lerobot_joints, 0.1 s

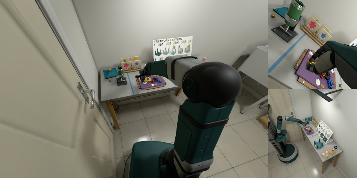R joints -19 15 110 17 0, 575 191 89, 0 0 -100, 95 32 0, 2, tips 15 36 124, 16 62 125, 7 45 63. Torso joints 473. Base. Head 8 49. Camera 17 183 622, 65 9 -75, 13 -99 0
{"j1.pos": -18.8, "j2.pos": 15.4, "j3.pos": 110.4, "j4.pos": 17.1, "j5.pos": 0.2, "grip.pos": 2, "thumb_x.pos": 15.3, "thumb_y.pos": 36.1, "thumb_z.pos": 124.0, "index_x.pos": 16.1, "index_y.pos": 61.9, "index_z.pos": 124.8, "middle_x.pos": 6.7, "middle_y.pos": 44.8, "middle_z.pos": 63.1, "t1.pos": 473.4, "forward.pos": 0.0, "left.pos": 0.0, "turn_left.pos": 0.0, "pan.pos": 7.6, "tilt.pos": 49.0}

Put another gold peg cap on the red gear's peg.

{"j1.pos": -14.0, "j2.pos": 17.7, "j3.pos": 106.7, "j4.pos": 18.4, "j5.pos": -0.1, "grip.pos": 0, "thumb_x.pos": 16.2, "thumb_y.pos": 46.5, "thumb_z.pos": 120.4, "index_x.pos": 17.4, "index_y.pos": 51.8, "index_z.pos": 121.7, "middle_x.pos": 6.7, "middle_y.pos": 44.3, "middle_z.pos": 63.7, "t1.pos": 473.5, "forward.pos": 0.0, "left.pos": 0.0, "turn_left.pos": 0.0, "pan.pos": 7.6, "tilt.pos": 49.0}
